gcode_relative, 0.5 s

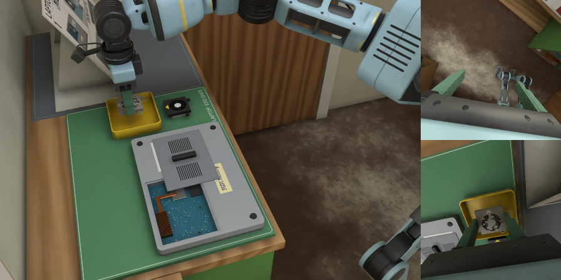R 543 -649 68, 1 2 -100, -32 -95 -2, 55. L 351 326 200, 0 0 -100, 0 -100 0, 110. Base. Camera 840 121 716, -40 -59 -70, -81 58 -2

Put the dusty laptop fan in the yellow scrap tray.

T1 G91 G1 X-0.2 Y0.8 Z-22.2 A0.0 B0.0 C0.0 S43.7
